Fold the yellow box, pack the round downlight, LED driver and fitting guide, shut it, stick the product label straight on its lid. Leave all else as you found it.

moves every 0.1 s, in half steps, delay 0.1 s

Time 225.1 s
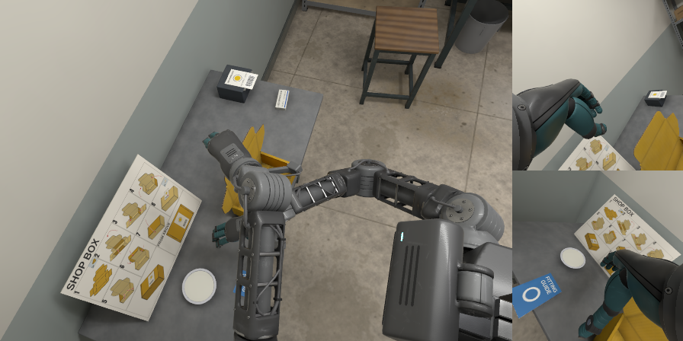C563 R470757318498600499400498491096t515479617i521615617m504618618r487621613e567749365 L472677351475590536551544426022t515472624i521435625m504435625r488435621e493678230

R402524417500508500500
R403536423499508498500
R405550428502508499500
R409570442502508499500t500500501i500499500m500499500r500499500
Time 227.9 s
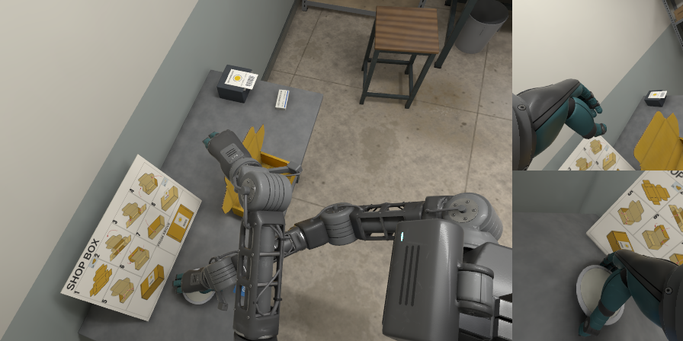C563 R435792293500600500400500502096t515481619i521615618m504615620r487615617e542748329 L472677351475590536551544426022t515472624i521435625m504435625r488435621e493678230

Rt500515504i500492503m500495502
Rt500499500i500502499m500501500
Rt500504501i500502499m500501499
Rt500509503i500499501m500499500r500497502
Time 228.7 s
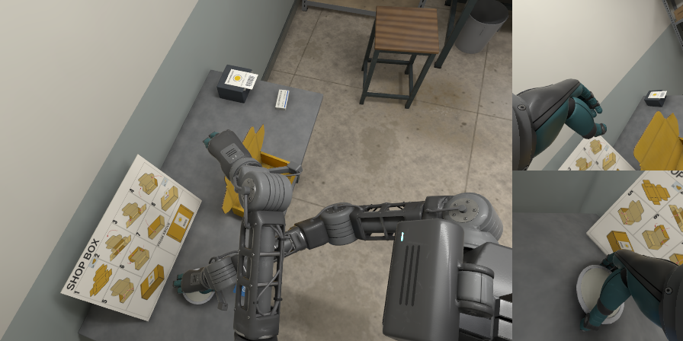C563 R436792293501600500400501502096t515488622i521609621m504611621r487612619e542748329 L472677351475590536551544426022t515472624i521435625m504435625r488435621e493678230

Rm500498501
hold
Ri500497502m500498501r500499500
Rt500512503r500499500
Ri500495502m500498501r500498501
Rt500513503m500498501
Ri500494502m500498501r500498501
hold
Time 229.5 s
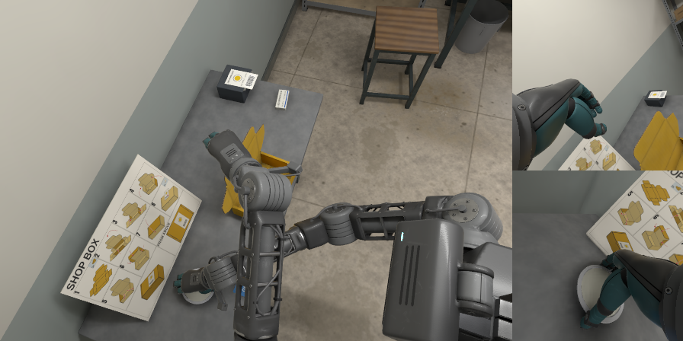C563 R435791293500600500400500502096t514490623i521608622m504608623r488608621e542747329 L472677351475590536551544426022t515472624i521435625m504435625r488435621e493678230

Rt501514503i499492503m500496502r500498501
Rt501518504i499488505m500493503r500494501
Rr500497501
Rt500519504
hold
Rm500496501
R502506501
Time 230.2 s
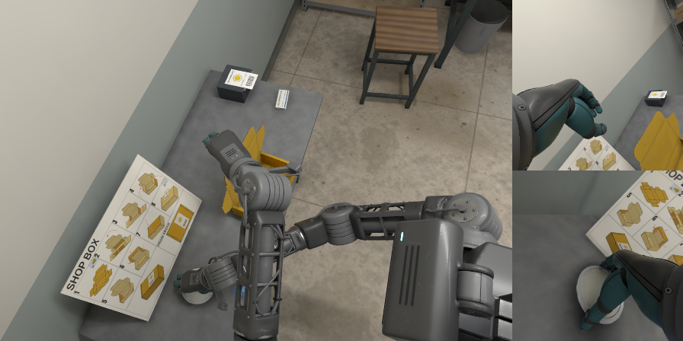C563 R435791293499600500400499502096t515488623i521609623m504606625r487606622e542748330 L472677351475590536551544426022t515472624i521435625m504435625r488435621e493678230

R502496501
R502482501
R502452501
R504422499
R511410497t499518503i499489503m501496500
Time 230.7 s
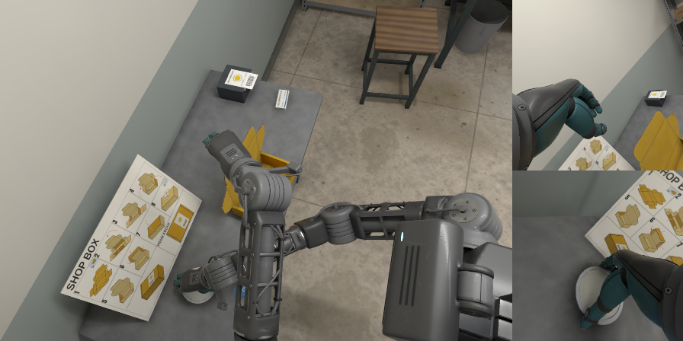C563 R436787293500600500400500502096t515492624i521607624m504605625r487606622e542747330 L472677351475590536551544426022t515472624i521435625m504435625r488435621e493678230

R522412491t501509500i500495501m500494500r500499500e494482521
R534418488i500496501m500494500r500499500
R533432490t500483497i501505499m500499500r500496499
R519464494
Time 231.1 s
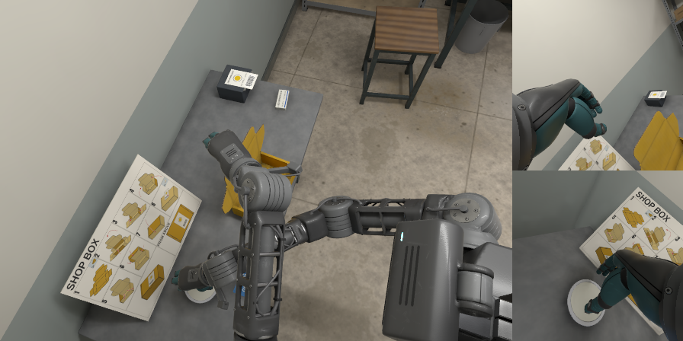C563 R439770291500600500400500502069t515513627i520594627m504598626r487604622e541744334 L472677351475590536551544426022t515472624i521435625m504435625r488435621e493678230

hold
hold
R498508501t500496499i500503499m500504500r500503500
R495514504t501494499i500505499m500506500r500506500
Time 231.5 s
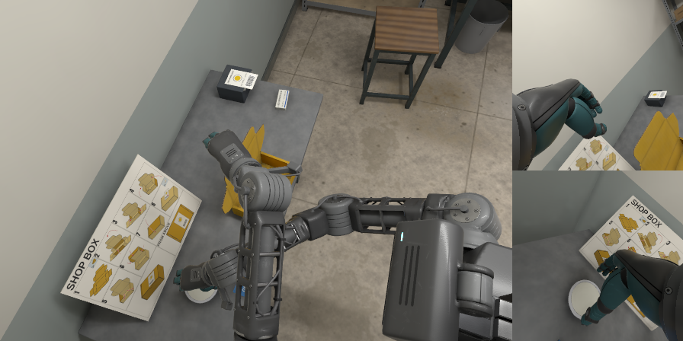C563 R442765291500600500400500502091t515494624i521600626m504600626r488601621e541743335 L472677351475590536551544426022t515472624i521435625m504435625r488435621e493678230

R495520504
R493520504t500496499i500504499m500504499r500504500
R495522504t500497499i500504499m500504499r500503499
R493522504t500495498i500506497m500506498r500505498
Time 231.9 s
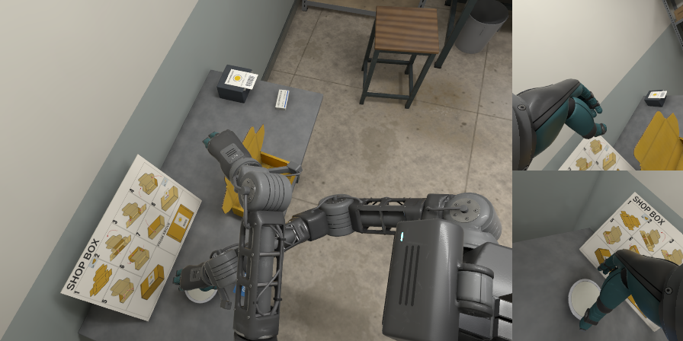C563 R441768291500600500400500502096t515488623i521604625m504606625r487607621e541744335 L472677351475590536551544426022t515472624i521435625m504435625r488435621e493678230

R492520502t500495498m500504498
R493520504t500496497i500506496m500504497r500504498
R495520504t500495497i500509495m500504497r500504498
R495520504t500499499i500506497m500502499r500502499
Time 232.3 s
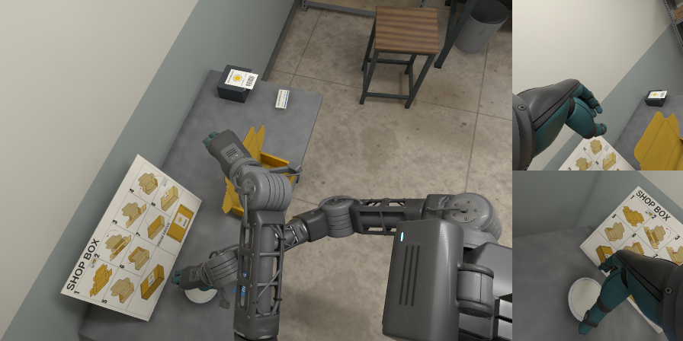C563 R439772292500600500400500502096t515482621i521607624m504611623r487612619e541745334 L472677351475590536551544426022t515472624i521435625m504435625r488435621e493678230

R493520504t500494497i500510494m500504497r500504497
R493520504t500499498i500508496m500501499r500501499
R492518502t501495496i500511493m500506496r500505496
R494524502t501496497i500508494r500504497
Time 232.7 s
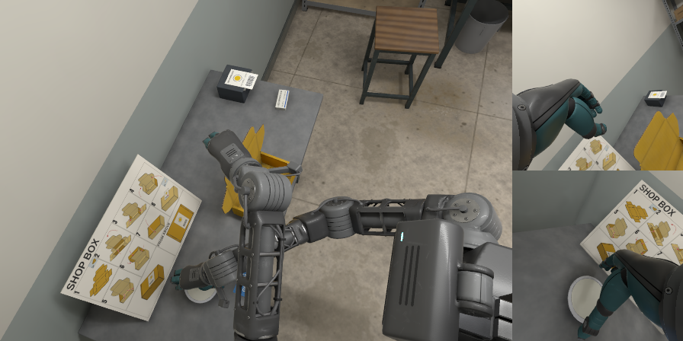C563 R438777293500600500400500502096t515478618i521614621m504615620r487616617e542745333 L472677351475590536551544426022t515472624i521435625m504435625r488435621e493678230

R496548501t499496498i500506496
R499570502t499499499i501504496
R501568502
R500544500
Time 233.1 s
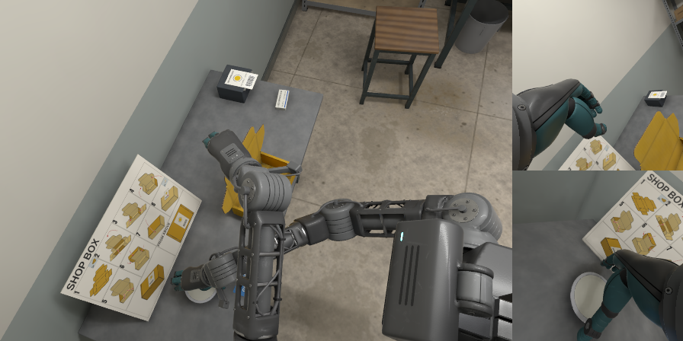C563 R437785293500600500400500502096t515475616i521619618m504620617r487619614e543748332 L472677351475590536551544426022t515472624i521435625m504435625r488435621e493678230

R500520500i500499500
hold
hold
R500500500t500502501i500497502m500497502r500498502
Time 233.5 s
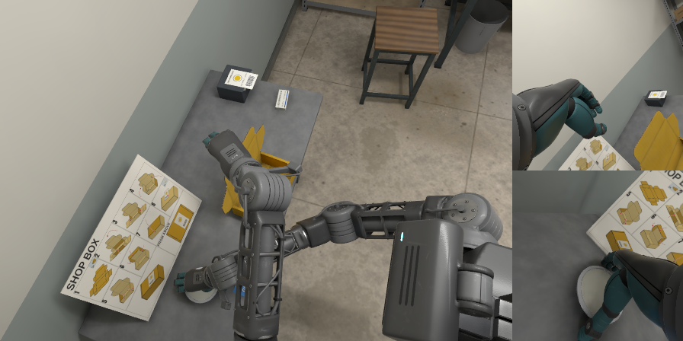C563 R437791293500600500400500502096t515475616i521619616m504620617r487620614e544749331 L472677351475590536551544426022t515472624i521435625m504435625r488435621e493678230

Rt500503501i500497501m500499500
Rt500507504i500494503m500497501
Rt500501501i500498501m500499500
Rt500503502i500497502m500498501
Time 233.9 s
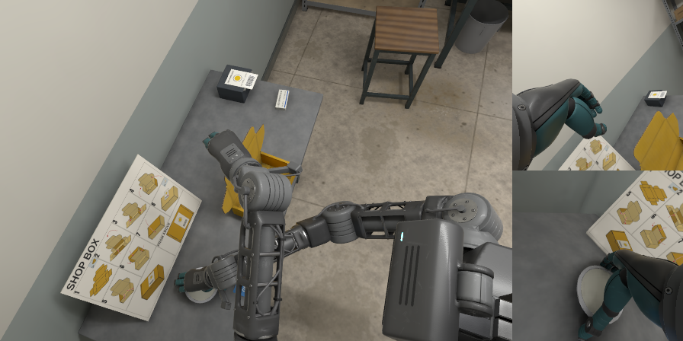C563 R437791293500600500400500502096t515480618i521615619m504617618r487618616e544749331 L472677351475590536551544426022t515472624i521435625m504435625r488435621e493678230

Rt500508503i500495502m500496502
Rt500500501i500499501m500497503r500497502
Rt500499500i499500500m500501500
Ri500502499m500500501
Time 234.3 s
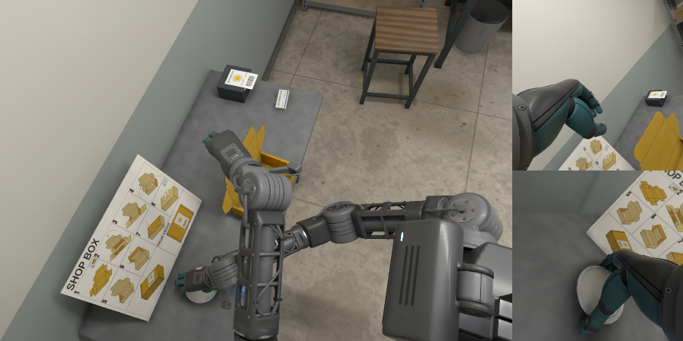C563 R437791293500600500400500502096t515483620i521612620m504614620r487616617e544749331 L472677351475590536551544426022t515472624i521435625m504435625r488435621e493678230

hold
Rt500502501i500498502m500496503r500497502
Rt500505502i500499501m500499500
Rt500502501i500498501m500497501
Rt500505502i500497501r500499500
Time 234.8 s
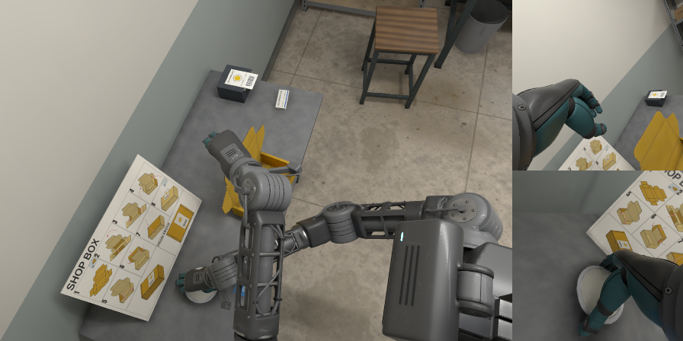C563 R437791293500600500400500502096t515483620i521612621m504613622r487613619e544749331 L472677351475590536551544426022t515472624i521435625m504435625r488435621e493678230

Rt500501501i500497502m500496503r500497501
Rt500501500i500499500m500501500
Rt500507502i500496502m500498501
Rt500501500i500498501m500499500r500495502
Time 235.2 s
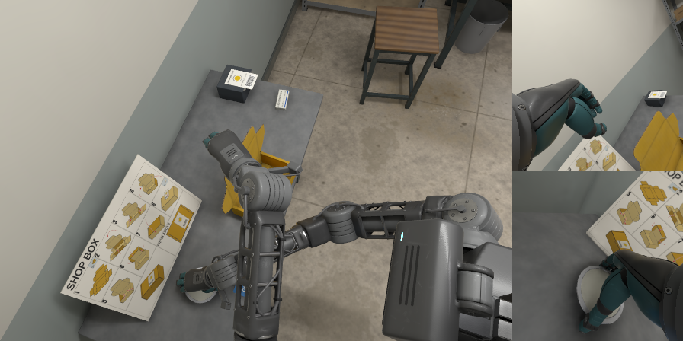C563 R437791293500600500400500502096t515486621i521609622m504611623r487610620e544749331 L472677351475590536551544426022t515472624i521435625m504435625r488435621e493678230

Rt500506502i500495502m500496501
Rt500511502i500492502m500495501
Rt500514503i500491503
Rt500514503m500496501r500497501
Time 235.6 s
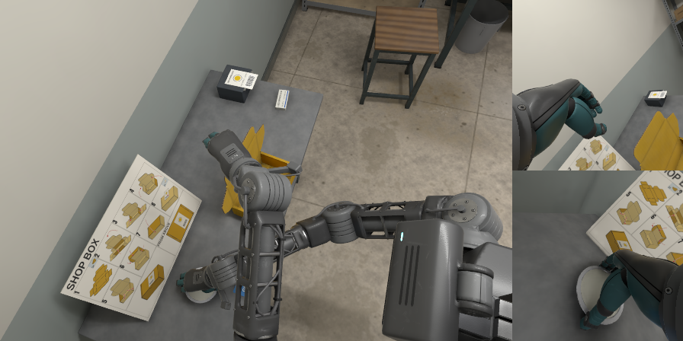C563 R437791293500600500400500502096t515490623i521607623m504607624r487606622e544749331 L472677351475590536551544426022t515472624i521435625m504435625r488435621e493678230

Ri499491503
Rt500515504i499486504m500492502
Rt500517504
Rt500520504i499486504
Ri499487504m500495501r501499500
hold
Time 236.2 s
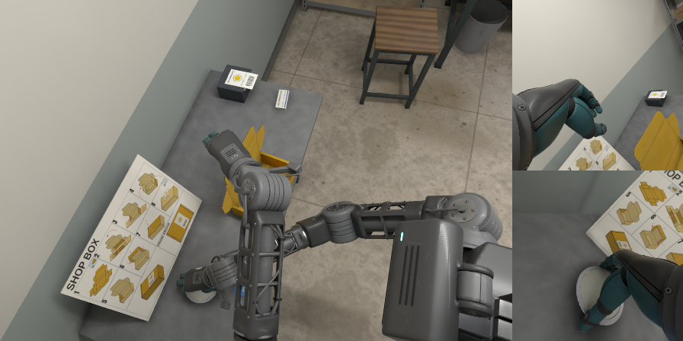C563 R437791293500600500400500502096t515488623i521606624m504604625r487605622e544749331 L472677351475590536551544426022t515472624i521435625m504435625r488435621e493678230

hold
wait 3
Rt500529505i499482505m501493501r500497501
R501502502t500530505
R501500502
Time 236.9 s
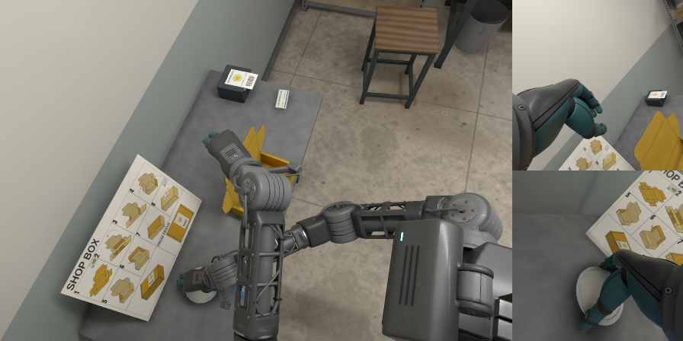C563 R437791293500600500400500502096t515487623i521607624m504604625r487605622e544749331 L472677351475590536551544426022t515472624i521435625m504435625r488435621e493678230

R502500501
R502492501
R502484501
R500476500
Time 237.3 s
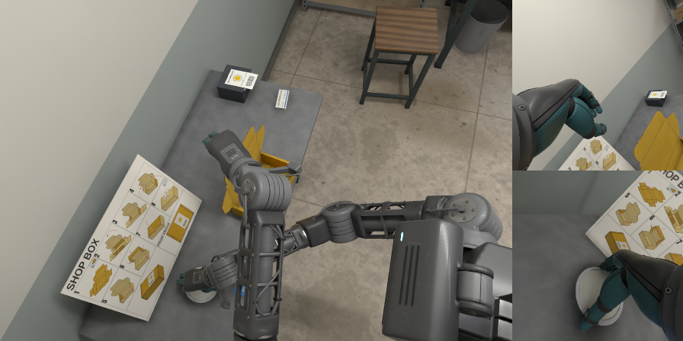C563 R437789293500600500400500502096t515488623i521606624m504604626r487605622e544749331 L472677351475590536551544426022t515472624i521435625m504435625r488435621e493678230

R500474500
R501478502i499484503m500493500
R504484501t501513500i500489501m500495499
R502488499i500492500
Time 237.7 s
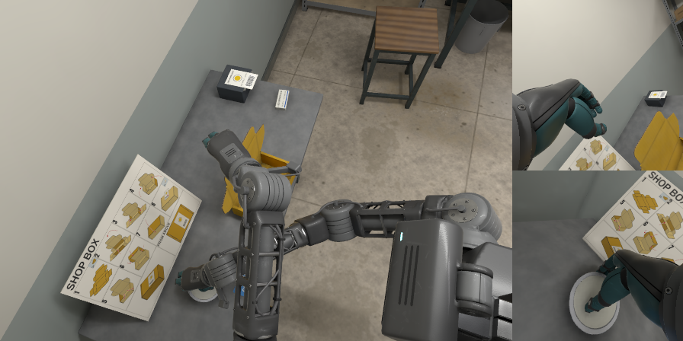C563 R437784293500600500400500502064t515515628i520591628m504596626r487602623e543748332 L472677351475590536551544426022t515472624i521435625m504435625r488435621e493678230

Rt501506499i500494500m500496500
Rt500500499i500497499
Rt500493499i500501499m500499500r500501499
Rt499489499i500504499
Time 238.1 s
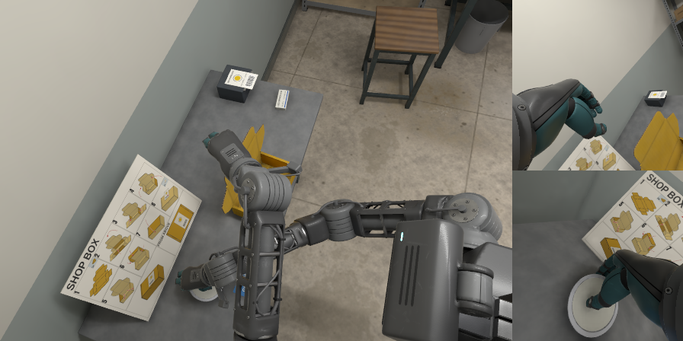C563 R437783293500600500400500502053t516520627i520584627m504591626r487602623e543747332 L472677351475590536551544426022t515472624i521435625m504435625r488435621e493678230

R500502500499500498500t500490499i500505499m500501500
R498504501500500492500t500488499i500506499m500504500r500499500
R498506501500500485500t500485499i500509499m500506500r500497500
R496506499500500485500t500486498i500509499m500506499
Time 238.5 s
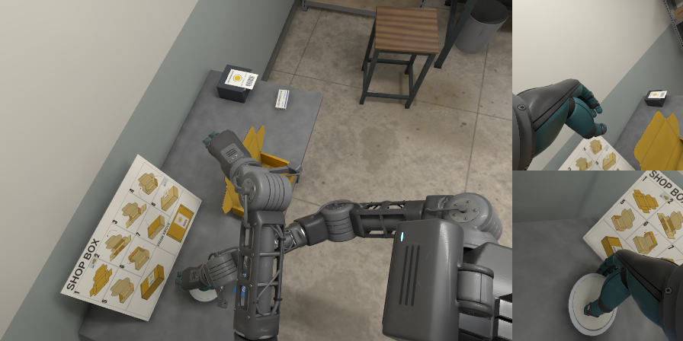C563 R437784293504600500400504502071t515506626i521591626m504594626r487603622e542747331 L472677351475590536551544426022t515472624i521435625m504435625r488435621e493678230

R498508499500500485500t500490499m500504500e480474489
R498510501500500485500i500503500e479470492
R496508501500500485500i500502500m500502500e478468490
R496508499500500485500e479470485
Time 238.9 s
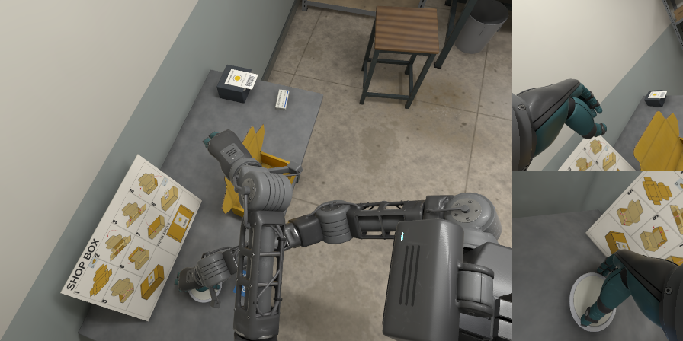C563 R437785293514599500401514502091t515493625i521600625m504600626r487600622e538741329 L472677351475590536551544426022t515472624i521435625m504435625r488435621e493677230

R498504499501500489500t500498500i500503500m500503500r500503500e484476490
hold
R501498502501500502500t500496499i500504499m500504500r500505500e500494513
R502498501499500504500m500503500e504498520
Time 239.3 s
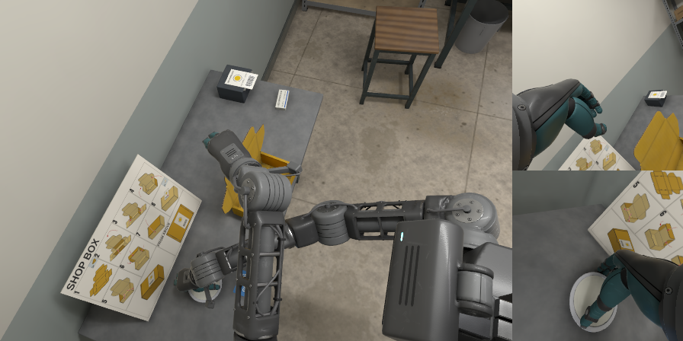C563 R437786293520598500402520502096t515492624i521603625m504602625r487603622e535737327 L472677351475590536551544426022t515472624i521435625m504435625r488435621e493678230

R502498501499500504500t500495498i500504498m500505499r500505499e503500518
R500498500499500504500i500503499r500503499e503502511
R499498498499500504500t500495498i500505498m500505498r500505498
R500496500499500504500t500496498r500503498
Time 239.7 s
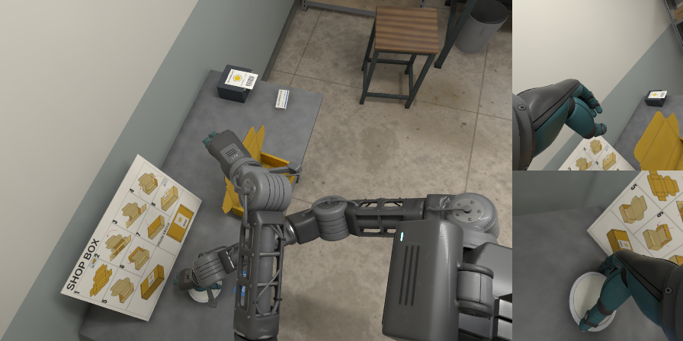C563 R437786293517599500401517502096t515487622i521608623m504608625r487608621e536737330 L472677351475590536551544426022t515472624i521435625m504435625r488435621e493678230

R502496501500500506500t500494497i500504497m500505497r500505497
R502494501500500506500i500505497
R502492499500500508500t500495497i500509495m500505497r500505497
R501492498500500508500i500508495
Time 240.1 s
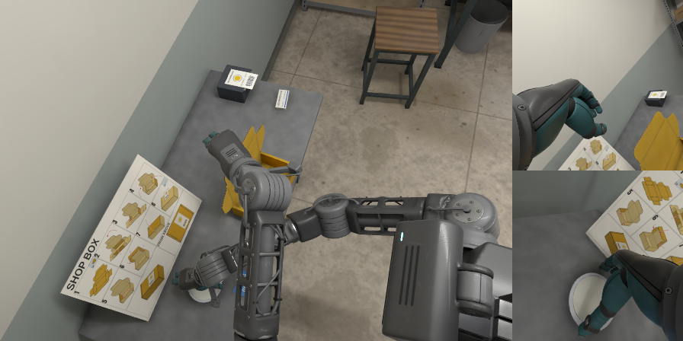C563 R437785293513599500401513502096t515481620i521609623m504613622r487613618e537738332 L472677351475590536551544426022t515472624i521435625m504435625r488435621e493678230

R502492499500500508500t500496498i501510494m500505497r500505496
R502492499500500508500t498496497i501507494m500504497
R501492502500500508500t499494497i501510493m500506496r500506496
R502492499500500508500t498495497i500507494m500504497
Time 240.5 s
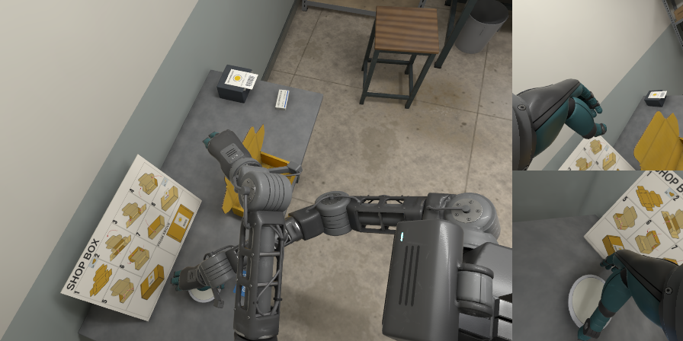C563 R437783293507600500400507502096t514476617i521617619m504618618r487619614e538740335 L472677351475590536551544426022t515472624i521435625m504435625r488435621e493678230

R502492499500500508500t500494496i500506495m500505496r500505496
R502492499498500509500t501496497
R502494499500500506500
Rt501499499
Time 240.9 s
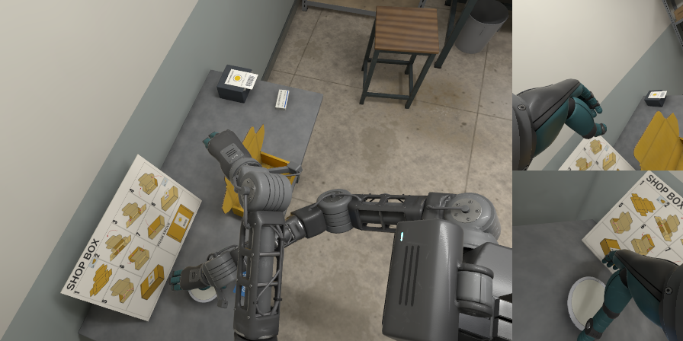C563 R437781293501600500400501502096t514470613i521624613m504624614r487624610e540741337 L472677351475590536551544426022t515472624i521435625m504435625r488435621e493678230

hold
R498500501
hold
R502502501
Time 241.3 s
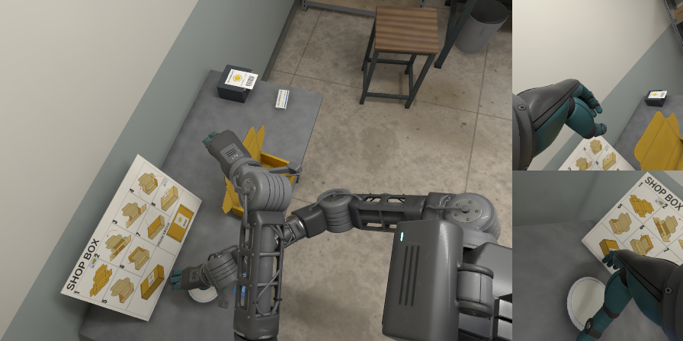C563 R437781293500600500400500502096t515470612i521624612m504624614r487624610e540742337 L472677351475590536551544426022t515472624i521435625m504435625r488435621e493678230

R513520502499500502500
R524538503t500501500i500498501r500500501
R526544503499500502500i500499500
R515534502501500502500i500499500r500499501
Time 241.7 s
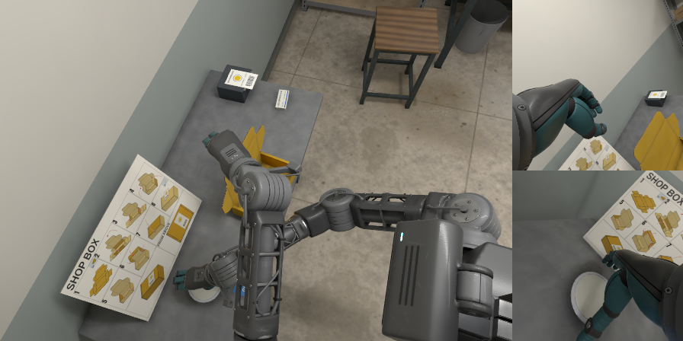C563 R440786294499600500400499502096t515470612i521623613m504624614r487625610e543744339 L472677351475590536551544426022t515472624i521435625m504435625r488435621e493678230

R504526501t500503502i500498501m500499500
R500520500t500501501i500500501m500499501
R499514498
Rt500505503i500497502m500497502
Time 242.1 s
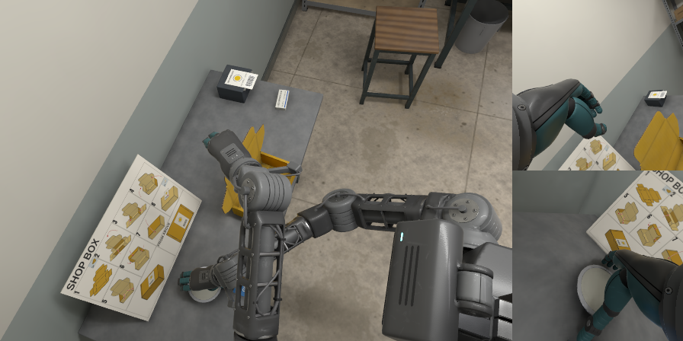C563 R441791294498600500400498502096t515472614i521622613m504623614r487624611e545747339 L472677351475590536551544426022t515472624i521435625m504435625r488435621e493678230

Rt500499500i500499500m500500501
Rt500502501i500497502m500497502r500497502
Rt500499499m500499500
Rt500501500i500499501m500498501
Rt500502501i500499500m500498501
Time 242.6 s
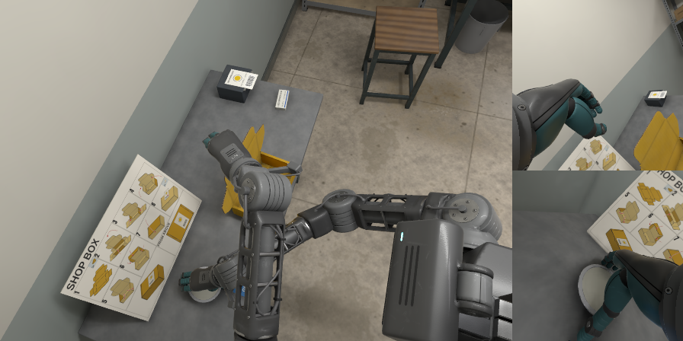C563 R441791294498600500400498502096t515474615i521620615m504621616r487622612e545747339 L472677351475590536551544426022t515472624i521435625m504435625r488435621e493678230

Ri500497502m500497503r500497503
Ri500499501m500501500
Rt500505503i500497502m500500499
Rt500501501i500501500m500499500
Rt500503502i500498501m500497502
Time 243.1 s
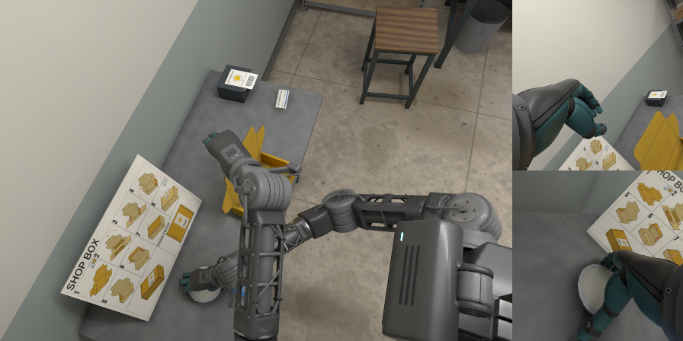C563 R441791294498600500400498502096t515477617i521617617m504619617r487618615e545747339 L472677351475590536551544426022t515472624i521435625m504435625r488435621e493678230

Rt500498499i500500501m500498502
Rt500501500i500498501m500501500r500497502
Rt500505502i500495502m500499500
Rt500502502i500498501m500499501
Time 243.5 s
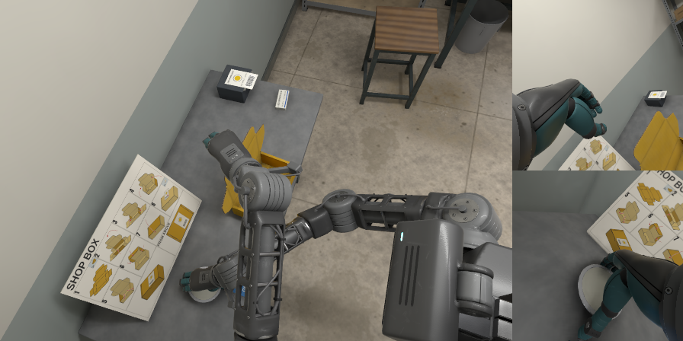C563 R441791294498600500400498502096t515478617i521616618m504618618r487617616e545747339 L472677351475590536551544426022t515472624i521435625m504435625r488435621e493678230

Rt500502501i500497502m500498501r500499500
Rt500506502i500495502m500497501
Rt500499499i500500501m500498501
Rt500500501i500499500m500499500r500496503
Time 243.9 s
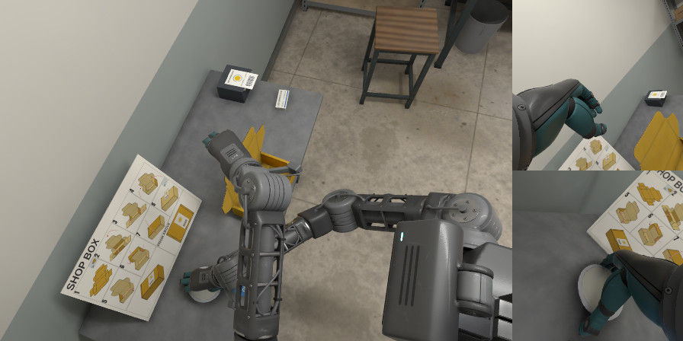C563 R441791294498600500400498502096t515483620i521611620m504615619r487615617e545747339 L472677351475590536551544426022t515472624i521435625m504435625r488435621e493678230

Rt500503501i500497501m500499501r500497502
Rt500511503i500493502m500497501
Rt500512503i500493503m500496502r500496502
hold
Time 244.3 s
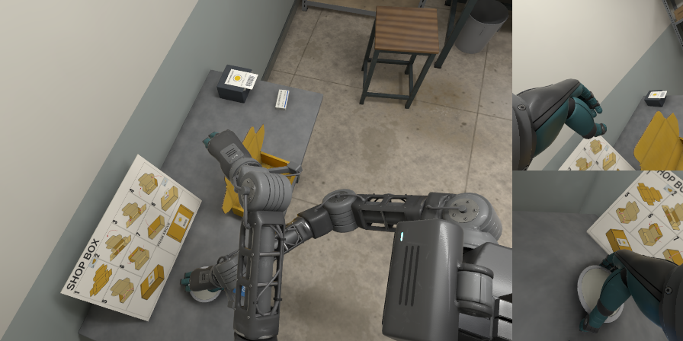C563 R441791294498600500400498502096t515489621i521608621m504613620r487612619e545747339 L472677351475590536551544426022t515472624i521435625m504435625r488435621e493678230

hold
R501500502t500505502i500495502m500498501r500498501
Rr500498501
Rt500506501i499494502m500498501
Rt500507501i499493502m500498501r500498500
Rm500498501r500497501
Rt500507502i499492503m500497501
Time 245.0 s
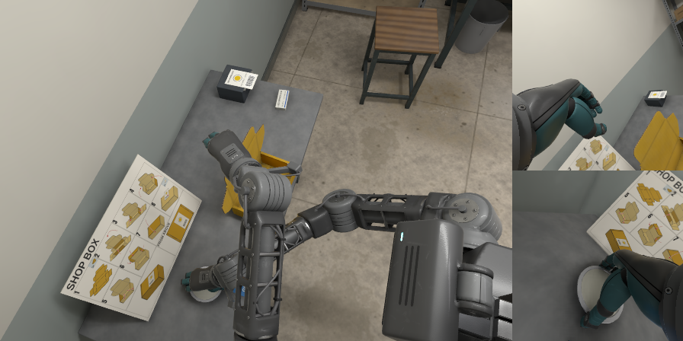C563 R441791294498600500400498502096t515492623i521608623m504609622r487608621e545747339 L472677351475590536551544426022t515472624i521435625m504435625r488435621e493678230

Rr500498501
Rm500498501
Rt500509502
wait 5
R502500499
R502496499
R500494500
R500492500
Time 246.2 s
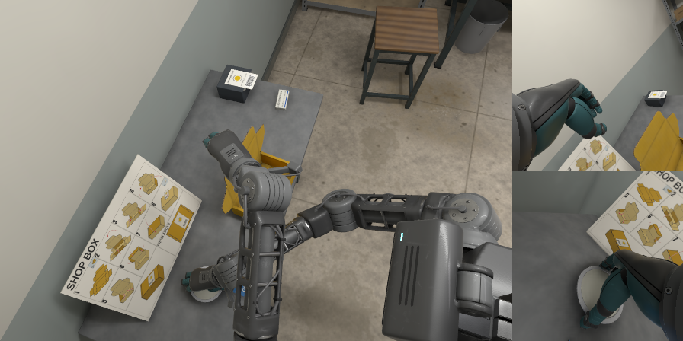C563 R442791294498600500400498502096t515490623i521607623m504608624r487607622e545747339 L472677351475590536551544426022t515472624i521435625m504435625r488435621e493678230

hold
hold
Rt499510502r501498500
hold
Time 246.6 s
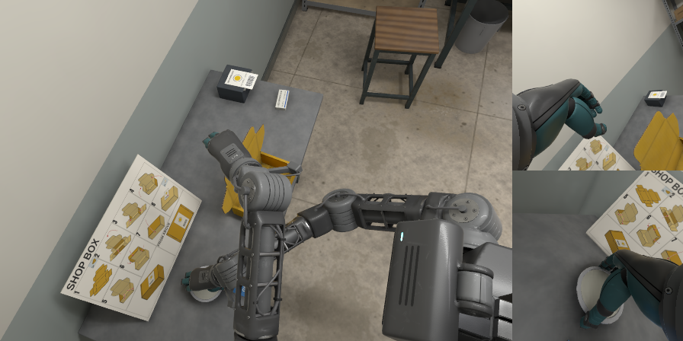C563 R442790294498600500400498502096t515490623i521607623m504608624r487607622e545747339 L472677351475590536551544426022t515472624i521435625m504435625r488435621e493678230

hold
R500488500
R500474500r501497501
R505456503
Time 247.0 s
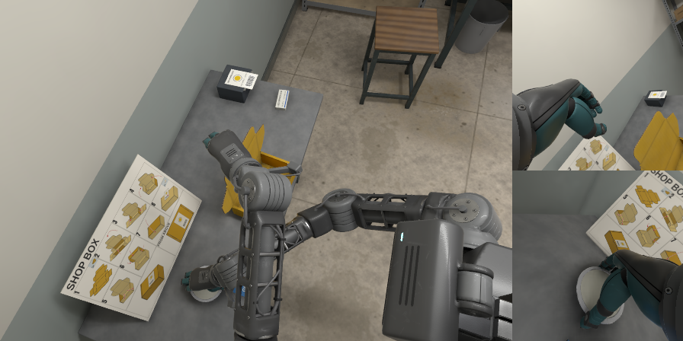C563 R442788294498600500400498502096t515490623i521607623m504608624r487607621e545747339 L472677351475590536551544426022t515472624i521435625m504435625r488435621e493678230

R511444507
R523434520
R534434538500498500500e516486552
R547446553500494500500
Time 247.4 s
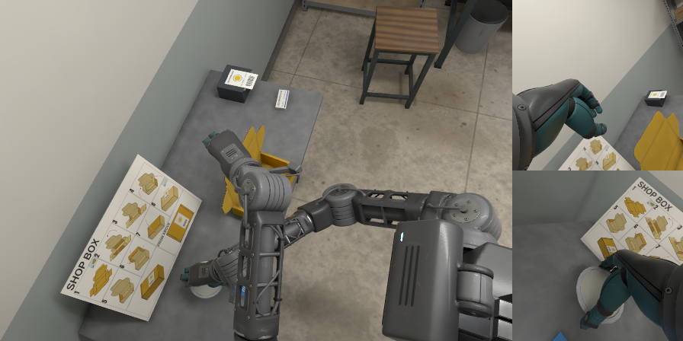C563 R445777296498600500400498502096t515490623i521607623m504608624r488606622e545745343 L472677351475590536551544426022t515472624i521435625m504435625r488435621e493678230

R555462563499488498500
R560478566499484498500
R563484569499484498500
R563488569500482500500
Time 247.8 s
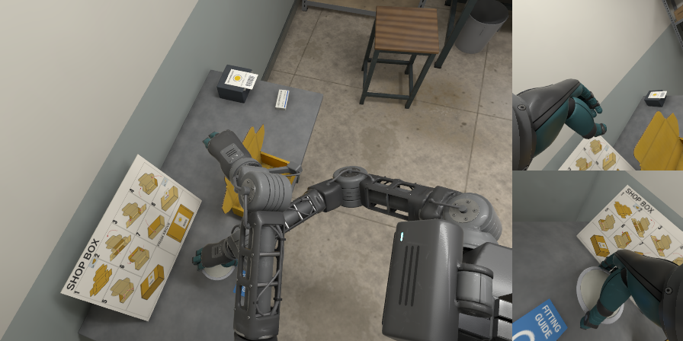C563 R455770308498600500400498493096t515490623i521607623m504608624r488606622e553744356 L472677351475590536551544426022t515472624i521435625m504435625r488435621e493678230

R563492571502482499500
R561494569500482500500
R557494572499480498500
R554494576499478498500
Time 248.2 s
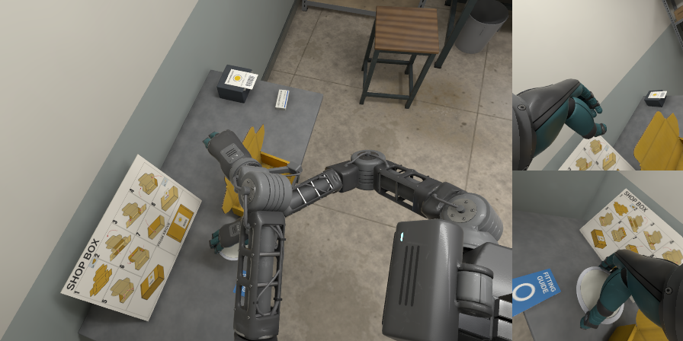C563 R468768322497600499402497481096t515490623i521607623m504608624r488606622e566744369 L472677351475590536551544426022t515472624i521435625m504435625r488435621e493678230

R551494579499476498500e568472553
R546498582500474500500
R542500583500470500500
R536504585500468500500
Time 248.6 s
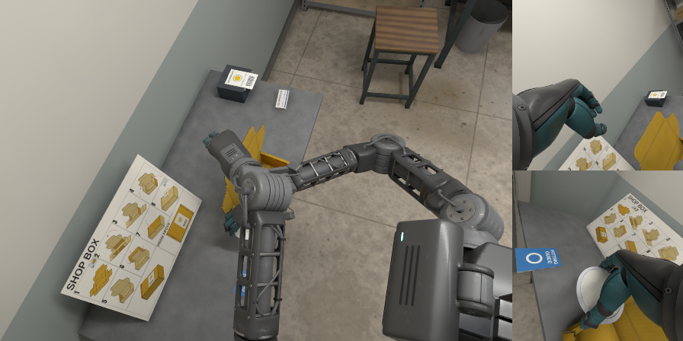C563 R478767338498600499407498464096t515490623i521607623m504608624r488606622e580740380 L472677351475590536551544426022t515472624i521435625m504435625r488435621e493678230

R534502586499468498500
R531504589501466498500
R531502589502466499500
R531504589502466499500
